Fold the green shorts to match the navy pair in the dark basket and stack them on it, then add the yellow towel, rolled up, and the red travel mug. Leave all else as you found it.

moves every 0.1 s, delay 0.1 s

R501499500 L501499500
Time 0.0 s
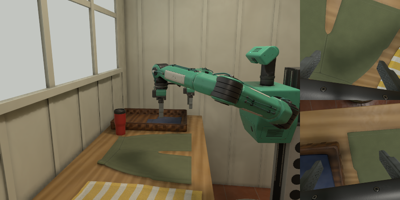C512 R563598642500600500494500400110e603554725 L511584547501600500494500400110e572541477

R502495503 L504495495
R502488507 L508490488
R503481511 L512484482500499501500
R503476513500501501500 L514481479
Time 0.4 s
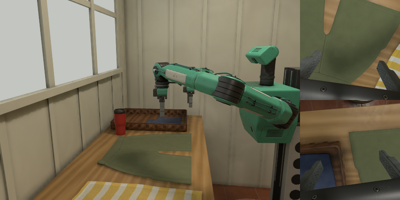C512 R564595644501600500494500400110e604554726 L513581544501600500494500400110e573540475

R503474515 L515479476
R503472517 L516477474500499500500
R503470519500500501500e513492506 L517476471500499501500e519494481
R504467520 L519474469500499501500e521493480
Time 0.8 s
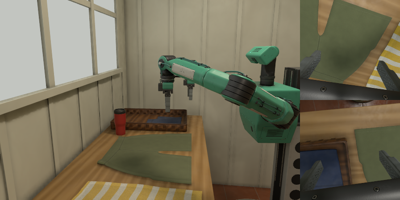C512 R565584651500600500493500400110e609552728 L519572533500600500496500400110e579539467

R505465521501501501500 L520472467
R504464522e516486504 L521471466500499500500e522494482
R503464523500501501500e519482503 L521470465500499501500e527488483
R504462524e522478503 L522469464500498501500e532482485
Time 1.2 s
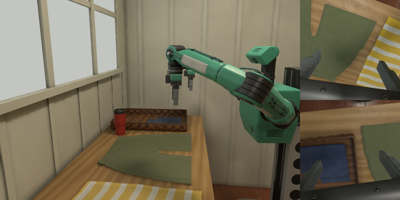C512 R566567661498600500492500400110e619545731 L527559517498600500497500400110e592535455

R505461524e524474501 L523468464e532482486
R505461524501501501500e525472498 L522468463500499501500e533482489
R504463523e523475497 L521470464500499501500e533482491
R504463523500501501500e517482497 L521470464e528488492
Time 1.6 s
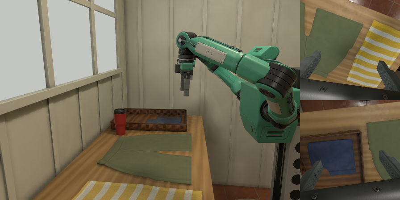C512 R568551671497600500491500400110e629535731 L536546501497600501499501400110e607527449

R503463523500501501500e514484497 L520470466499499501500
R503465522e517479494 L519472468499498501500e520495493
R503467520501501501500e522473491 L519473469e525487497
R505469519e523473489 L519475470e529481502
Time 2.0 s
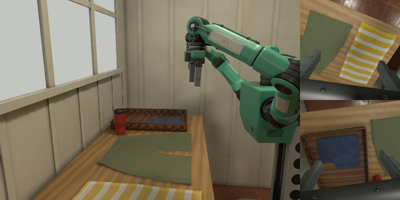C512 R569537681496600500489500401110e637526729 L544534487496600500501500400110e618524446

R504471518e521475488 L517476473500499501500e528480505
R503474516500500501500e518477487 L515478476e524481506
R502478514e515479488 L512482479e520483507
R502480513501501501500e513482488 L511484481499499500500e517485507
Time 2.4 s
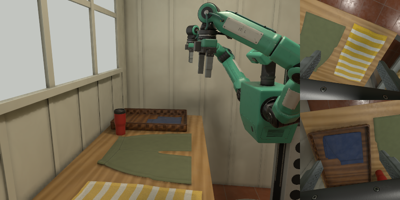C512 R570527687495600500489499401110e644518725 L549526477495600501502501400110e627518447

R502486509e508487491 L509488487e512490505
R502493504e503494496 Le505495503
R501499501500500500500
hold
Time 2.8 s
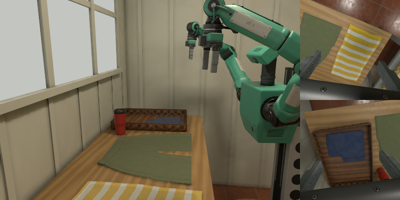C512 R570522690495600501488500401110e648513721 L552522473495600500503500400110e632513448

hold
hold
hold
R503498499 L503498500
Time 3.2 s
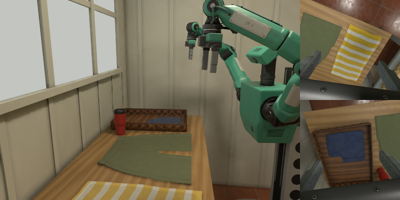C512 R570522690495600501488500401110e648513722 L552522473495600500503500400110e632514448

hold
R502499500
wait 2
B500501499
B500506496
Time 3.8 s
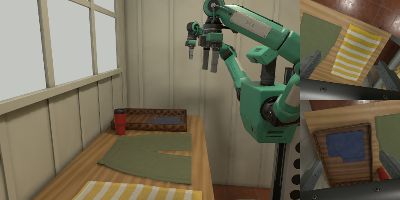C512 R571522690495600501488500401110e648513721 L552522473495600500503500400110e632514448

B500516491
B501527484
B502538477
B502547472
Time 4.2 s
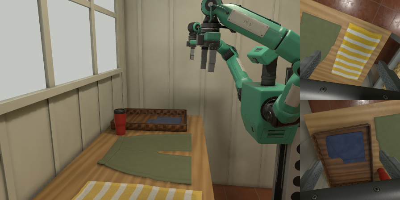C512 R574522686495600501485500401110e653513712 L548522470495600500499500400110e625514440

B503554467
B503560463
B504564460
B504567459
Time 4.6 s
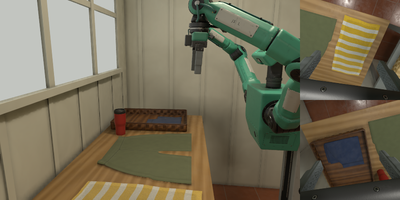C512 R581522672495600501475500403110e663513689 L534522459495600500489500401110e607513421

B504569458
B504569458
B504565460
B503560464
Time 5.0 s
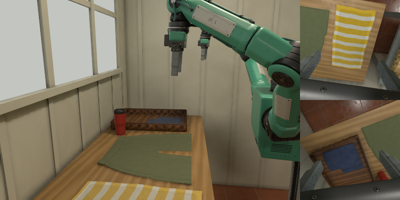C512 R589522653495600502463500407110e672513661 L515522448495600501477500403110e584513402

B502554467
B502547471
B502538477
B501528483
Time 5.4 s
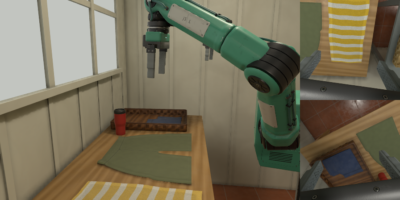C512 R593522639495600503455500411110e676513641 L500522442495600502468500405110e566513391

B501517489
hold
hold
hold
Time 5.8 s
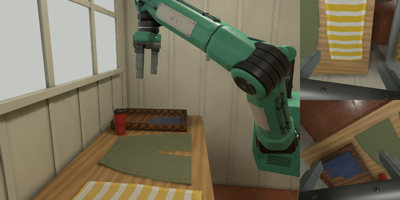C512 R593522635496600503452500412110e677513636 L496522441495600502465500406110e562513388

hold
hold
hold
hold
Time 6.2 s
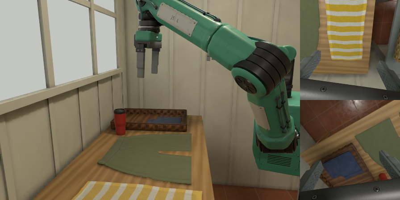C512 R594522635495600503452500412110e677513636 L496522441495600502465500406110e562514388

hold
R501500499500500500460 L501500501500500500460
R496503491500499500460e494501502 L499504504500500501460e493505500
R491507482500499500460e488504505 L496509509500500501460e488509499
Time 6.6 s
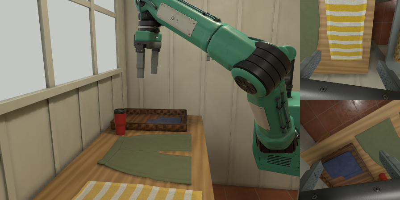C512 R593522635495600503452500412093e676513636 L496522441495600502465500406087e561514388

R488509476500499500460e483506508 L494513512501499502466e485512499
R487510475500499500500e484503505 L493515514e485513500
R487511474499498499500 L494515514501499502500e484513501
R487511473 L494515515500499503500e484512502
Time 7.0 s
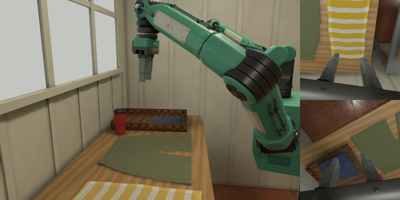C512 R587526625496600503454501411042e670514638 L493528447493600502466500406042e554520388

R486512471500498500500 L492516516501499503500e484512502
R486513470500498500500 L491518518501499502500e484512503
R485515469499498500500 L491520519501499502500
R484516469499498500500 L491521519501499503500
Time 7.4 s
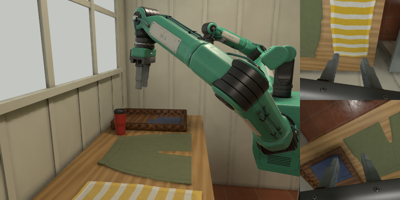C512 R581532613497600502456501410042e665511636 L489536454489599503468499405042e548524389

R485517468500498500500e482492492 L491520521501499503500
R485517466500498500500e481490490 L490522522501499503500
R484518466499497500500e479491490 L489523522501499503500
R483519465499497500500e477492489 L488524523501499504500
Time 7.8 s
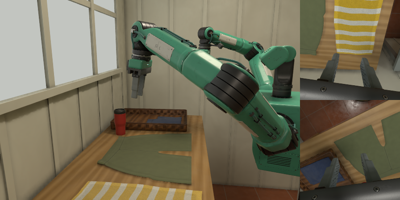C512 R573539599497600502459501409042e657507632 L484546463485599504470499405042e545525392

R484521465499498499500e476492488 L488524524501499504500
R485521465499498499500e475492488 L488524524501499504500
R485522464500497500500e473493487 L488525525501498503500
R485522463500497500500e472494486 L488526526501499503500e484507513
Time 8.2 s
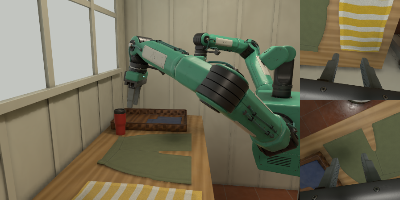C512 R566548586499600501462500407042e649504628 L480555472480598504471499404042e542526395

R486524463499498500500e471495485 L488526526502499504500e481512513
R486524463499498500500e471496484 L487527525502498504500
R487525463499497500500e470497482 L487527526501498504500
R488525464499497500500e469498481 L487526527501499504500
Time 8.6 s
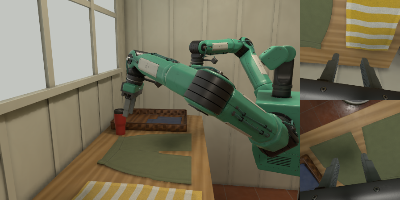C512 R558559569499600501466501406042e634501620 L473569484475597506474499403042e534529403

R488526465499498500500e469499481 L487526527501499504500
R489526464499498500500e468500479 L487527527501499504500
R489526464500497500500e468501478 L487527526501499504500
R490526465500497500500e469503477 L487526526501498504500
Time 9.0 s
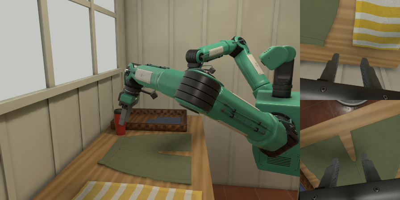C512 R553571553500600500470500405042e622501611 L467581496470595506476498403042e528530412

R491527465499498500500e469504477 L488526526501498504500
R491528466499498500500e470506477 L488525526502499504500
R491528468500497501500e471507476 L488524526502499504500
R492529468500497500500e471508475 L488525525501499504500
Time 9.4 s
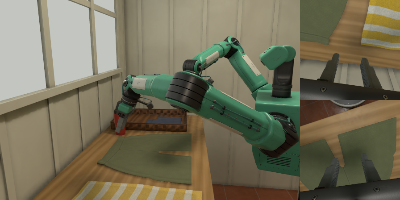C512 R548583539500600500473501404042e609502601 L461592507465593507478499402042e523532421

R492528469499498500500e472509475 L488524524501499503500
R493529470499498501500 L488523524501499503500
R493529470500498501500 L489523523501499504500
R494528471500498500500 L490521522501498504500
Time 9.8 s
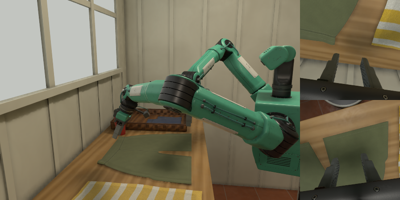C512 R544594527500600500476500403042e600505593 L456602516461592508479499402042e520535429

R494527473499498500500 L490521521501498503500
R495527474499498501500e479513475 L490520521500499503500
R496527475500498501500e481513474 L491519520500500503500
R496525476500498500500e482515475 L492517519501499503500e492516520
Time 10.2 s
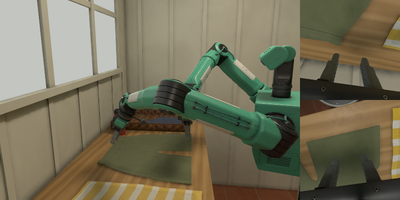C512 R540607514500600500479500402042e589511580 L451613527456590507482499402042e515540442

R496525477500498500500 L492517518501499503500e491522517
R496524479 L492515517501499503500e492520517
R498523480499499501500 L493515516e494515517
R499522481499498501500 L494513514501499502500
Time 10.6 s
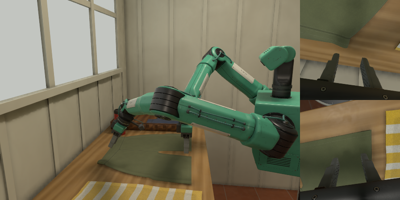C512 R538618504500600501482501402042e582517570 L447620534453588508483500401042e512547449

R499520482 L495512513500499502500
R499519485500499500500e486521489 L495510511500500502500
R499510491e490516497 L497506507
L500501503500500501500
